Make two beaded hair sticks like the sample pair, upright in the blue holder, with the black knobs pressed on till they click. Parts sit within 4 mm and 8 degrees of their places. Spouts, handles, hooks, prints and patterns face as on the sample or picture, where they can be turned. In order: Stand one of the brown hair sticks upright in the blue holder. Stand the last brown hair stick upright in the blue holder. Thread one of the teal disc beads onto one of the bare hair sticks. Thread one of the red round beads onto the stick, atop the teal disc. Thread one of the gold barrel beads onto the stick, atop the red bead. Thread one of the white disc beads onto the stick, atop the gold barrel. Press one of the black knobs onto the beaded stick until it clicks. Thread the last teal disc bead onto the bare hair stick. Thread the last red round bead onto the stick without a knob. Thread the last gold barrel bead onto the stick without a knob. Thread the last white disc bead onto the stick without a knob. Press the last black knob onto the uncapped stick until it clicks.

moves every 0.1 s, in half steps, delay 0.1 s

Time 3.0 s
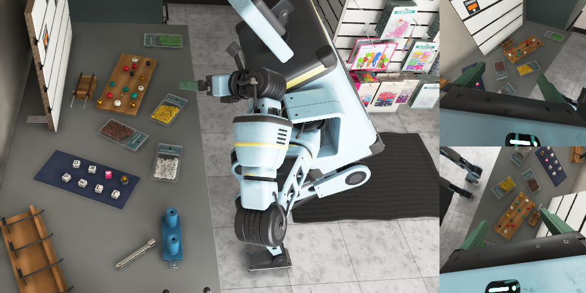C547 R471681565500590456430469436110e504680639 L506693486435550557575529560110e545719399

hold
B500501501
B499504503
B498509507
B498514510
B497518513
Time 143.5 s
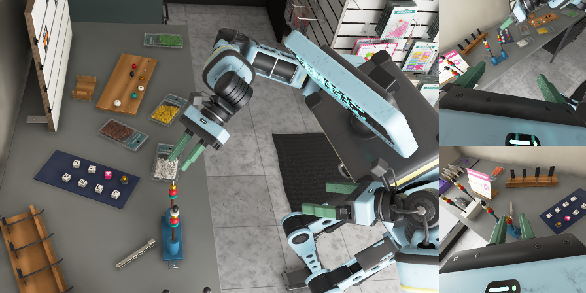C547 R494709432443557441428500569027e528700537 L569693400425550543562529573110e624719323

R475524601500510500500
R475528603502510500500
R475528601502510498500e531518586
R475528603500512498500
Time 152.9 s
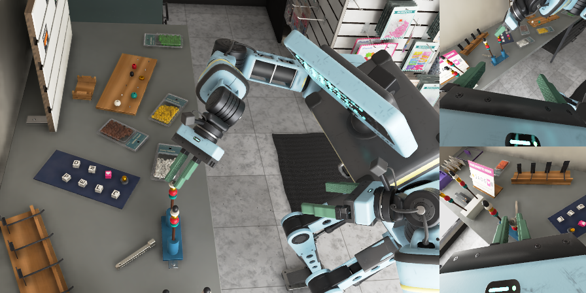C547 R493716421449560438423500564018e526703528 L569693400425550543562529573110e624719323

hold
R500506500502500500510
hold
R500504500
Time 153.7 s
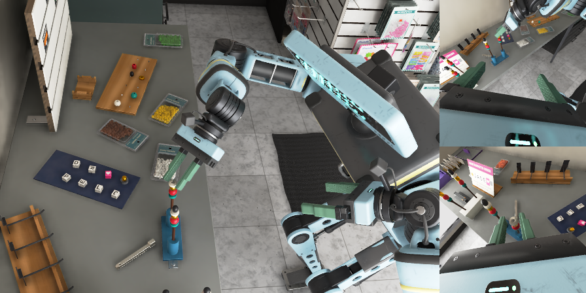C547 R493716421449560439423500564028e526703529 L569693400425550543562529573110e624719323

R509458533500504500500
R500464557500508500494e511478547
R491486576498508500500
R480506592500510500500
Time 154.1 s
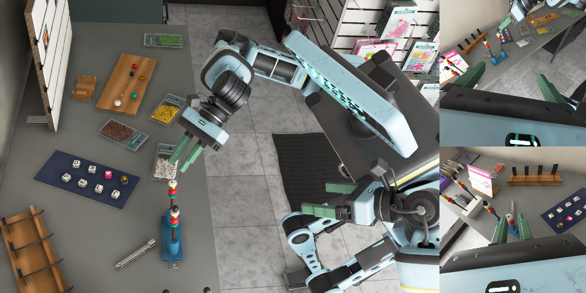C547 R494708430446560441426500568022e527699534 L569693400425550543562529573110e624719323

R473518601500510500500
R471524601500510500500
R471524601500510500500e527522587
R471524601500510502500e535516588
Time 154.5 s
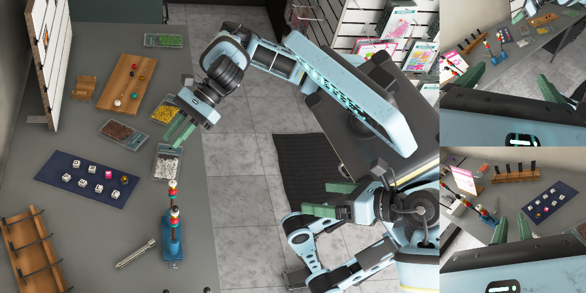C547 R488712453441560445432500573022e531704553 L569693400425550543562529573110e624719323

R471524603500508502500
R471524603500508500500
R471524603500510500500
R471524603500510500500
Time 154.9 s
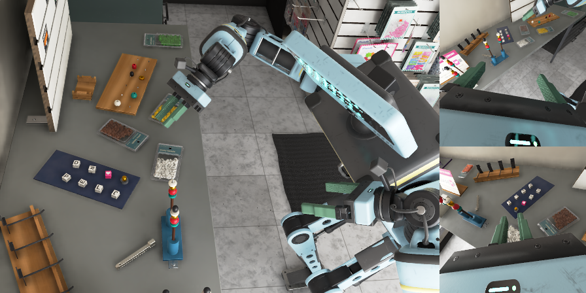C547 R482718476437559449437500577022e539708571 L569693400425550543562529573110e624719323

R471524601500510500500e552512563
R471524603500510500500
R471522603500510500500
R471524603500510500500
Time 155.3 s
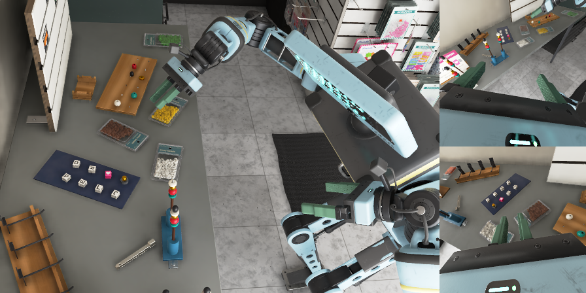C547 R476723499433559454443499582022e551712585 L569693400425550543562529573110e624719323

R469524604498510502500
R471524603498510502500
R471524603500510500500
R471524601500510500500
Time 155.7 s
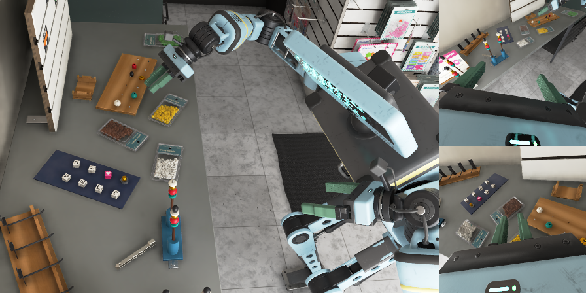C547 R470728522430558459449500586022e562715594 L569693400425550543562529573110e624719323

R471524603500510500500
R473522603500510500500
R471522603500510502500
R471524601500510502500
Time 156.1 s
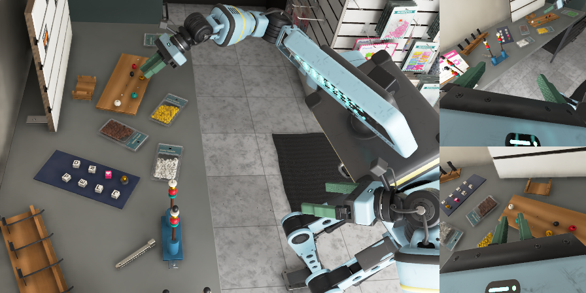C547 R464734545427558464456500590022e570716599 L569693400425550543562529573110e624719323

R471526601500510500500
R471528591498510500500
R473534565498510502500
R477536538500508500500
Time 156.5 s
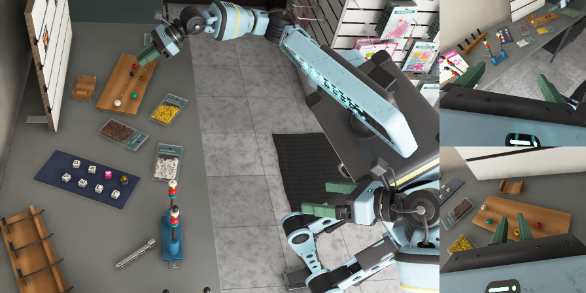C547 R458740566424557469462500593022e574717601 L569693400425550543562529573110e624719323

R484528515500506500500
R490518501
hold
hold
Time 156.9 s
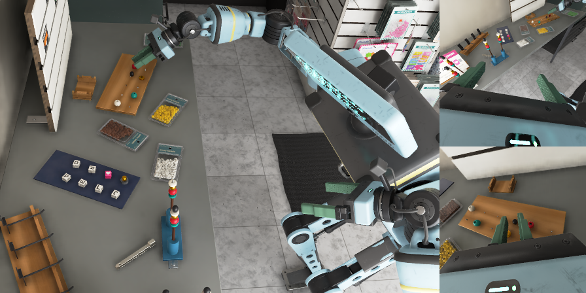C547 R455745569423557472465500594022e572718600 L569693400425550543562529573110e624719323

R502500500
hold
R498506500
R492518499
R487530496
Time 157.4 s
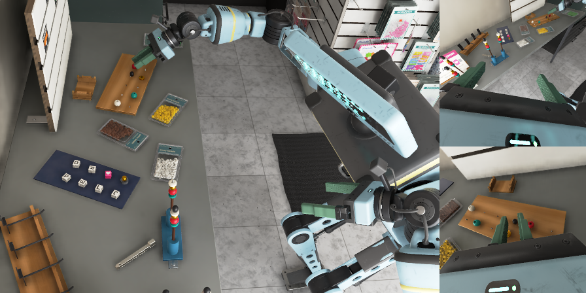C547 R455745569423557472466500594022e572718600 L569693400425550543562529573110e624719323

R485538494502500500500
R487534494
R491522497
R496508499
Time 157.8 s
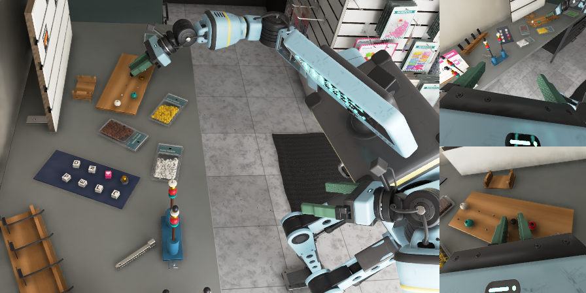C547 R452753568423557472465499594022e569719598 L569693400425550543562529573110e624719323

hold
R500500500
R500500500500500500478
hold
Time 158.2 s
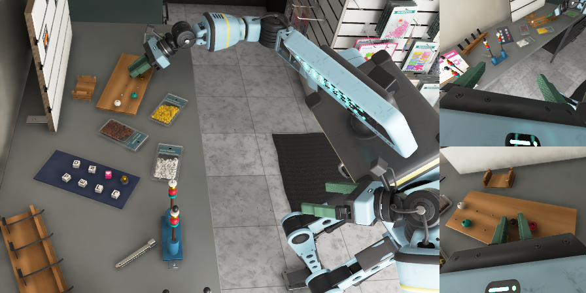C547 R451754568423557472465499594022e569720598 L569693400425550543562529573110e624719323

hold
hold
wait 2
R500492500
R501482496
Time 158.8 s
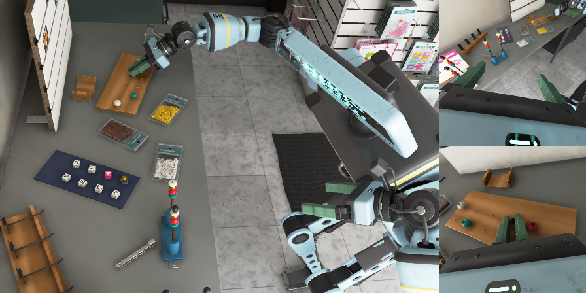C547 R451754568423557472465499594012e569720598 L569693400425550543562529573110e624719323

R507472481
R514466459500496500500
R523464436500492500500
R528466417500490498500
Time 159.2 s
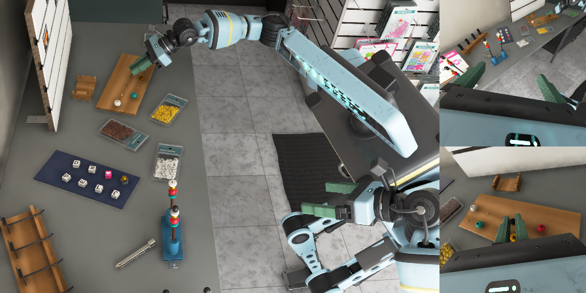C547 R453747561423557471464499593012e569719598 L569693400425550543562529573110e624719323

R532468406500490498500
R534470404500490500500
R534470404500490500500
R532470404500490500500
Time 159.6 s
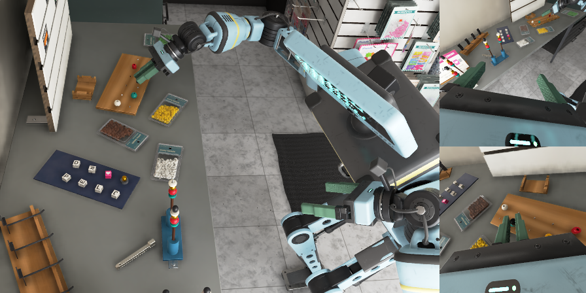C547 R460740541426557465457499590012e568718598 L569693400425550543562529573110e624719323

R532470404500488500500e473496484
R534470404500488500500e471490482
R534470404500490500500
R534470404500490498500
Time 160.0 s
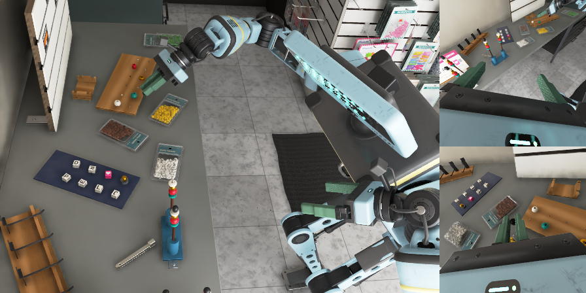C547 R467733520429557459450499587012e562717594 L569693400425550543562529573110e624719323

R532470406500490498500
R532468404500490500500
R532472406500490500500
R534470404500488500500
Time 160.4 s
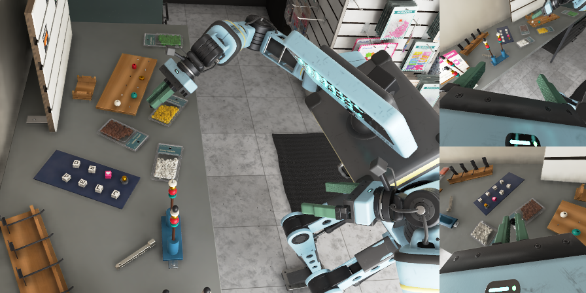C547 R474726498432558454444499583012e553717587 L569693400425550543562529573110e624719323

R534470406500490500500e454482448
R534470406500490500500
R532468404500490500500
R532470404500490500500
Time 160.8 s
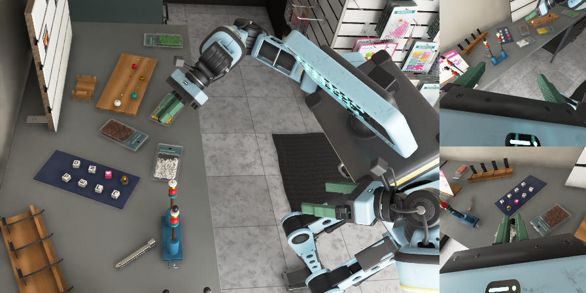C547 R482720477436558449437499578012e542714575 L569693400425550543562529573110e624719323

R534470404500490500500e462476433
R533470408498490500500
R532468406498490500500
R534470404500490500500
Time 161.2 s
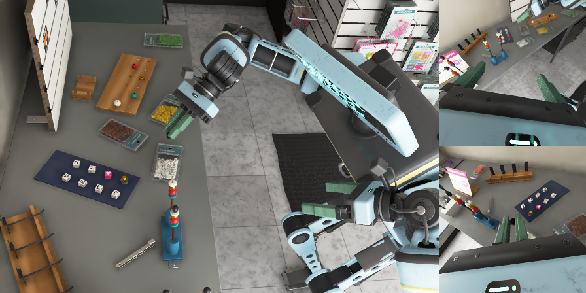C547 R489713456440558444432500573012e533709560 L569693400425550543562529573110e624719323

R534470406500490502500
R533472408500490502500e482474422
R526482419500490500500e490474431
R519494436500490500500
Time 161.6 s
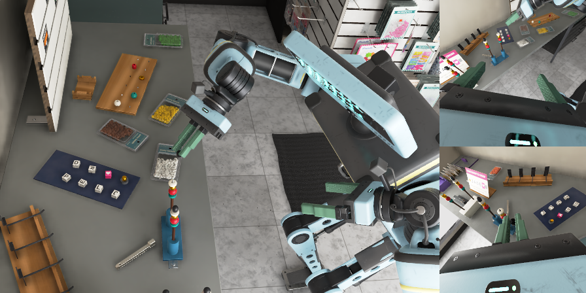C547 R496707435444557440426499568012e528704542 L569694400425551543562529573110e624719323

R510502462498492500500
R501514482
R497508494500498500500
hold
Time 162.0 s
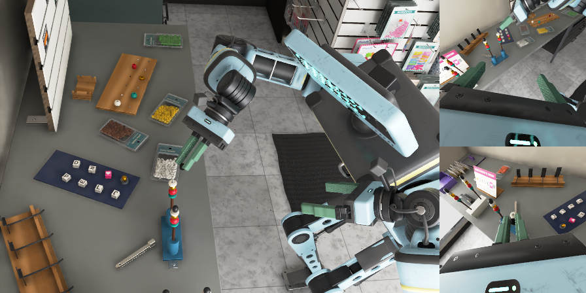C547 R498708428447557437423500564012e527703534 L569693400425550543562529573110e624719323

hold
hold
R495502493
R487504484
R485504478
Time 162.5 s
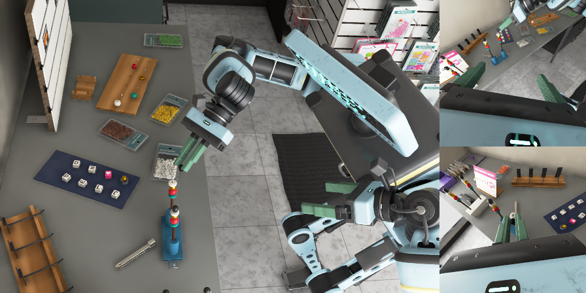C547 R497708427447558437423499564012e527703534 L569693400425550543562529573110e624719323

R483502478
R485502484
R490502489
R495506493
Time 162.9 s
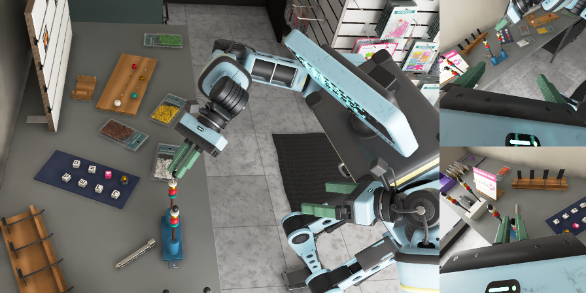C547 R493709423447558437423499564012e526704529 L569693400425550543562529573110e624719323

R499508494
R499510496
R499512496
R500512498
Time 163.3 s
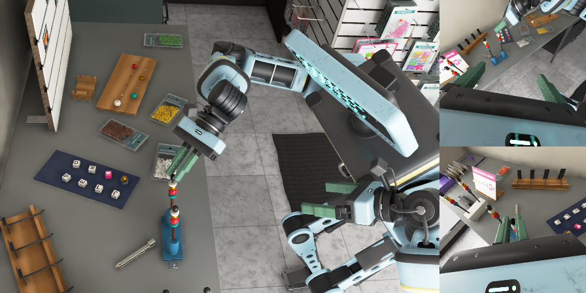C547 R493711421447557437423499564012e526705528 L569693400425550543562529573110e624719323

R500512500
R500516500
R500520500
R498526500
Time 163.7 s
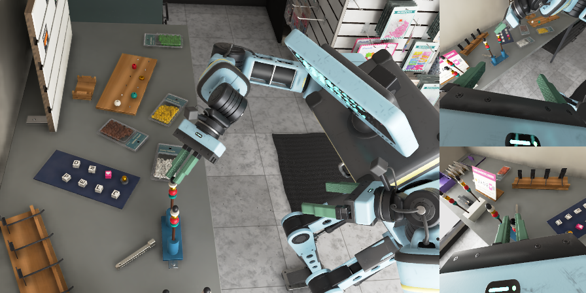C547 R493712421447556437423499564012e526706528 L569693400425550543562529573110e624719323

R496530501
R496534501
R496536501
hold
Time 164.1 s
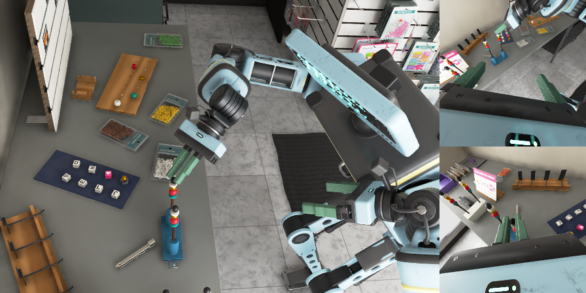C547 R493712421446554436423499564012e526707529 L569693400425550543562529573110e624719323

hold
R494522499
R496510499
R496500499
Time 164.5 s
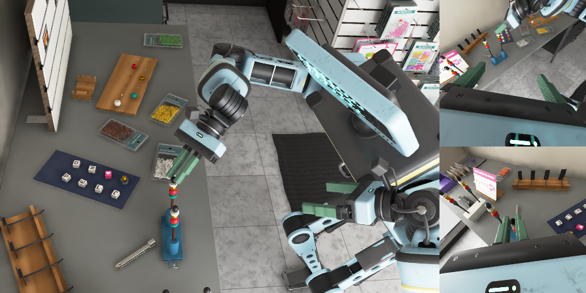C547 R493712422447555436423499564012e526707529 L569693400425550543562529573110e624719323

R498494498
R498490500
R500488500
R500492500
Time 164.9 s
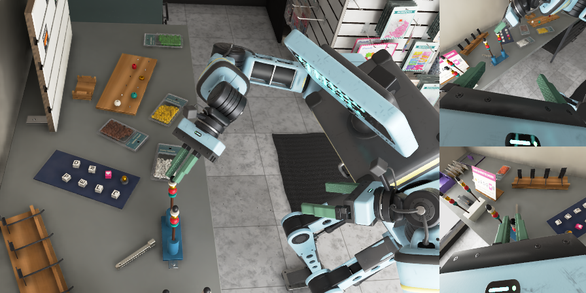C547 R493711421448557437423500564012e526706528 L569693400425550543562529573110e624719323

hold
hold
hold
R502504500
R504508499
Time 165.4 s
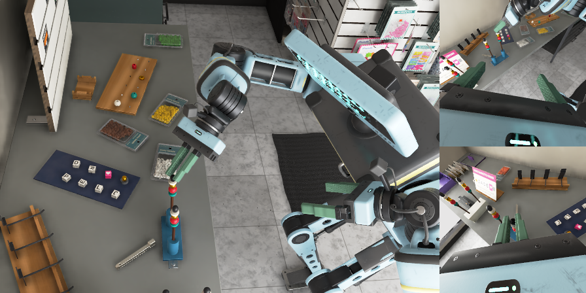C547 R493710421447557437423500564012e526705528 L569693400425550543562529573110e624719323

R504512499
R502510500
R500508500
hold
